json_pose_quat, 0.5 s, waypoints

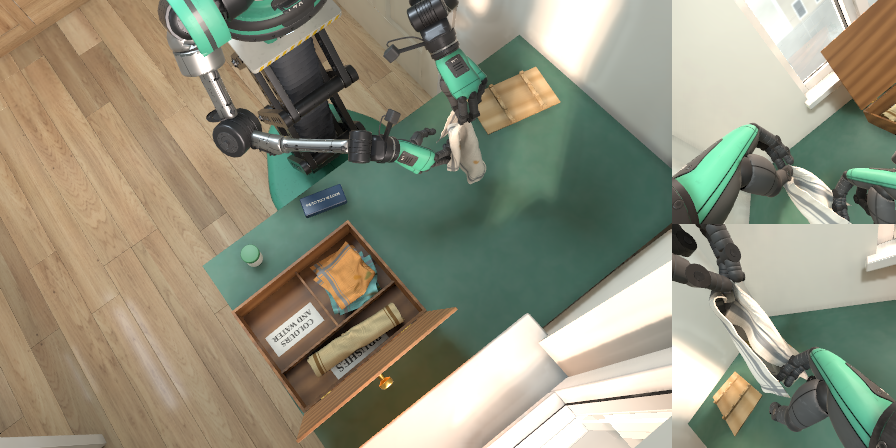R 497 111 986, -25 82 -52, 97 18 -18, 31, tips 16 24 124, 24 70 126, 6 70 126, -10 40 66, -21 39 60. L 543 122 1144, 27 -2 -96, -96 8 -27, 0, tips 16 -43 122, 23 -57 125, 6 -56 124, -10 -43 56, -22 -41 51. Base. Camera 960 -348 2203, -34 11 -93, 58 81 -12
{"right": {"position": [0.497, 0.111, 0.986], "rotation": [0.422, -0.590, -0.642, -0.249], "gripper": 0.031, "thumb": [0.016, 0.024, 0.124], "index": [0.024, 0.070, 0.126], "middle": [0.006, 0.070, 0.126], "ring": [-0.010, 0.040, 0.066], "little": [-0.021, 0.039, 0.060]}, "left": {"position": [0.543, 0.122, 1.144], "rotation": [0.096, -0.672, 0.728, -0.100], "gripper": 0.000, "thumb": [0.016, -0.043, 0.122], "index": [0.023, -0.057, 0.125], "middle": [0.006, -0.056, 0.124], "ring": [-0.010, -0.043, 0.056], "little": [-0.022, -0.041, 0.051]}, "base": [0.000, 0.000, 0.000]}

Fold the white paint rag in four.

{"right": {"position": [0.496, 0.116, 0.987], "rotation": [0.422, -0.590, -0.641, -0.249], "thumb": [0.015, 0.024, 0.124]}, "left": {"thumb": [0.017, -0.053, 0.118], "index": [0.022, -0.051, 0.123], "middle": [0.006, -0.051, 0.122]}}
